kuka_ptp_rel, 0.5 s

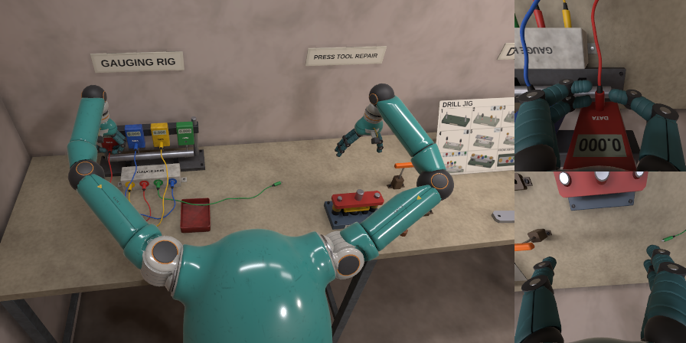R joints 7 119 50 90 115 -106 -65, 445 -425 1065, 9 1 -100, 3 100 2, 126, tips 0 -75 146, 12 74 147, -12 74 147. L joints 127 72 -83 49 100 -103 -88, 624 433 972, -1 0 -100, 5 100 0, 21, tips 0 20 130, 12 -18 131, -12 -19 131. Torso joints 346. Base. Camera -477 125 1923, 70 -15 -70, -16 -99 5

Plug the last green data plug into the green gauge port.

R: PTP_REL {A1 0.09, A2 -0.09, A3 0.05, A4 0.11, A5 -0.04, A6 -0.09, A7 0.08}
L: PTP_REL {A1 1.14, A2 1.36, A3 0.52, A4 1.94, A5 -0.09, A6 -1.48, A7 0.97}
L: GRIP(20.7)
L: SET_thumb({thumb_x 0.0, thumb_y -1.2, thumb_z -0.4})
L: SET_index({index_x 0.0, index_y 1.0, index_z -0.1})
L: SET_middle({middle_x 0.0, middle_y 1.4, middle_z 0.0})
